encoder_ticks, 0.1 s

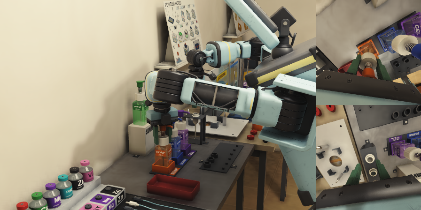R joints 134 54 -107 101 -81 85 -134, 512 -305 964, -1 0 -100, 1 100 0, 43. L joints 128 14 -109 85 103 -74 -156, 531 41 910, -1 -1 -100, -68 -73 1, 43. Torso joints 406. Base. Camera -62 1424 1491, 39 -88 -28, -92 -40 -2
3567,2658,833,3196,1132,3019,521,43,3503,2208,803,3011,3224,1201,272,43,406,0,0,2048

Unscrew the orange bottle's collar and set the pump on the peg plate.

3575,2659,836,3197,1135,3025,521,43,3534,2203,776,3017,3250,1222,583,33,402,0,0,2048
